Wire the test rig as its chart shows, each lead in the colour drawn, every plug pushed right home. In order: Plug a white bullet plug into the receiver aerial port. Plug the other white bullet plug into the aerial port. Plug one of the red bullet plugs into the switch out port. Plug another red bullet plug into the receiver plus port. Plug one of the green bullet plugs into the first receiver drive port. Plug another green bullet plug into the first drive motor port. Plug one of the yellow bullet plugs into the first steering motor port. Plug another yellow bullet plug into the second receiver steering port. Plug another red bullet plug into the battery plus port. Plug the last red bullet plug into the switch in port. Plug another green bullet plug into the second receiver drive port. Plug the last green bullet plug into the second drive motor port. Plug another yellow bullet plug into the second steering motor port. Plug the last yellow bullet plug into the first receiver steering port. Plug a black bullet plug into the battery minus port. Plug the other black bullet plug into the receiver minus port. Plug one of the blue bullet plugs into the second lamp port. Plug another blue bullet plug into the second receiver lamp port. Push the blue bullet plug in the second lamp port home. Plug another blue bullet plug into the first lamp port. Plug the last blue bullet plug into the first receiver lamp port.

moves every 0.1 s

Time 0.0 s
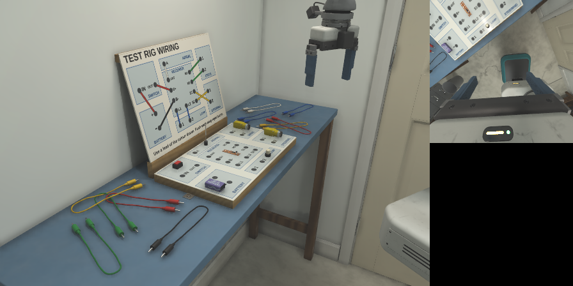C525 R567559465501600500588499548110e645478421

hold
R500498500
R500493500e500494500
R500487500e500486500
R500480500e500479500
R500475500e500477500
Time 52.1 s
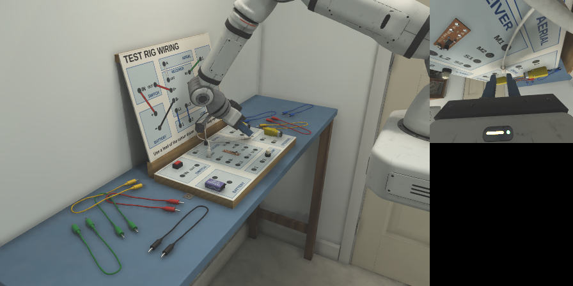C525 R524617521563570534452501588022e538502476

R502512502
R501509500
R500505500
hold
hold
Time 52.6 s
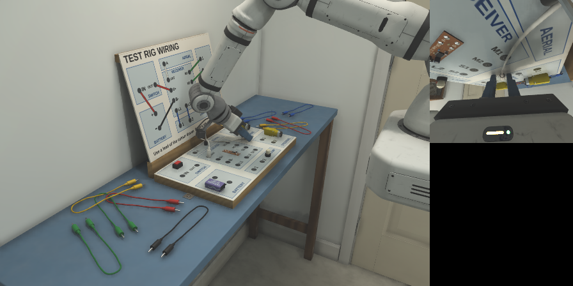C525 R525621521563569535452500588022e537505477

R500500500500500500478
hold
hold
hold
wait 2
R500498500
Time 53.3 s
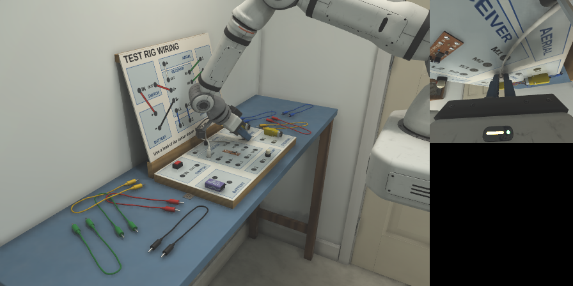C525 R525621521563569535452500588010e537505477

R500495500
R500488500
R501479500
R501474500
R500472500
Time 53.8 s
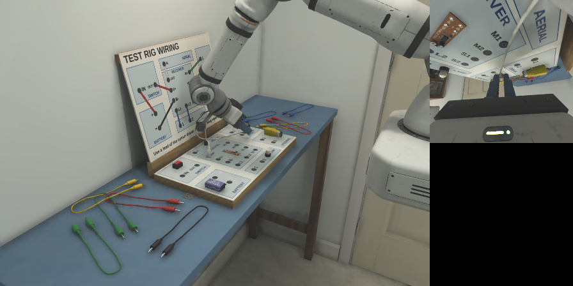C525 R525614521563570535452500587010e539499476

R500478500
R500488500
hold
hold
R497490498500500504500
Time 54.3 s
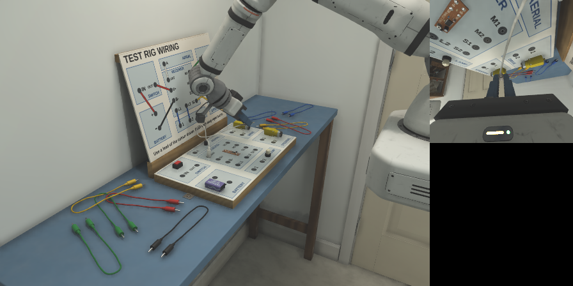C525 R525608521563569535452500588010e541496475

R494480496501500508500
R492474495501501514500
R492476494501502518500
R490480495500502520500
R490483494500503521500
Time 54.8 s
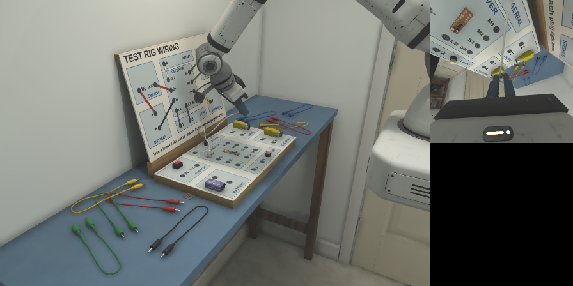C525 R521598519545582535455487588010e549480472

R489487493499503520500
R487489492499503520500
R486491492498503520500
R485492491498504520500
R485494491498505520500
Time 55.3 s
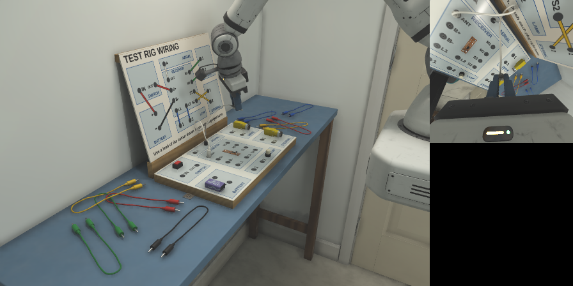C525 R514593515516593532467475591010e559468469

R484495490498505520500
R483496490497504520500
R483497490496504520500
R483498490496505520500
R482498489495505520500
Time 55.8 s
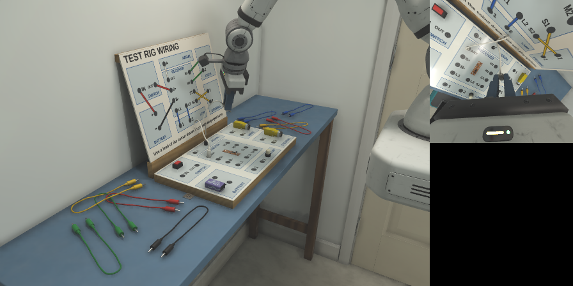C525 R506591510486595528484470594010e565463467

R482499488495505519500
R482500489494506519500
R481501489494506519500
R481501489494506519500
R481502488493506519500
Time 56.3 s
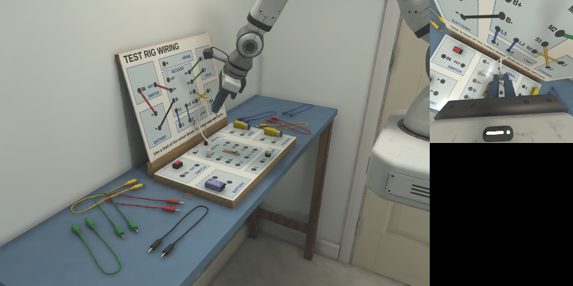C525 R496591505458588522503477597010e566462467

R482503488493506519500
R481505488492506519500
R481509488492506518500
R480522487491505516500
R481535488491504512500
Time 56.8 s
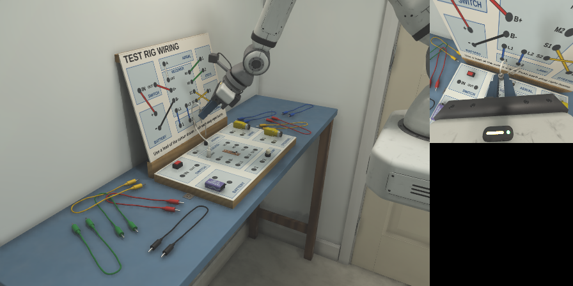C525 R487596499435574517518493598010e560468470

R486541492494502507500
R493539496
R499530498
R500521499
R500511500
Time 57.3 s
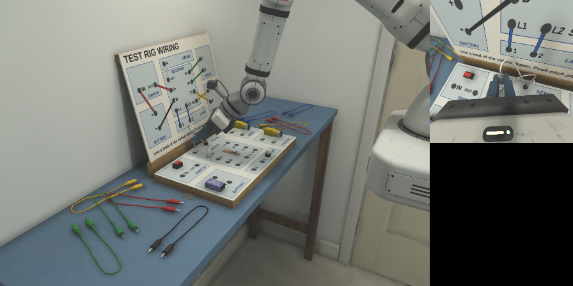C525 R483613497431571514520500598010e549483475

hold
hold
hold
R500502499
R500504499
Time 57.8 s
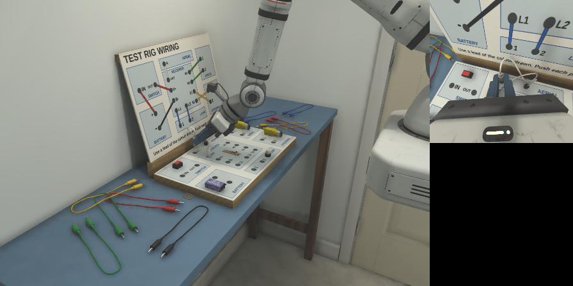C525 R483614497431571514520500598010e548484475

R500507499
R500507500
R500506500
R500504500
R500504500
